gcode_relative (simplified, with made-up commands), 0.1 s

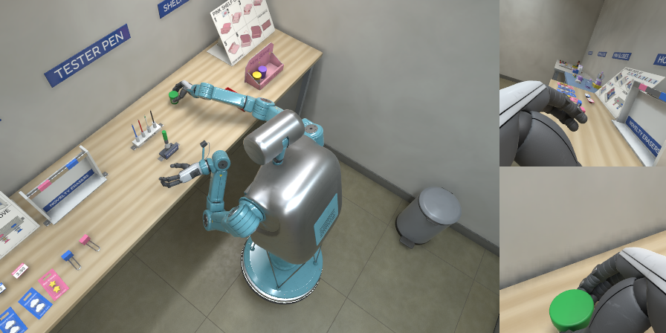R 856 -139 860, 52 53 -67, 71 -70 0, 39, tips 15 17 124, 21 71 126, 4 70 125. L 521 239 941, 86 34 -37, 27 -94 -21, 70, tips 15 -5 124, 21 -89 126, 4 -89 125. Base. Camera -124 655 2143, 28 -46 -84, -80 -60 5

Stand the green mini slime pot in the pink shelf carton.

T1 G91 G1 X0.0 Y0.0 Z6.0 A0.0 B0.0 C0.0 S24.1
T2 G91 G1 X0.0 Y0.0 Z0.0 A0.0 B0.0 C0.0 S69.9
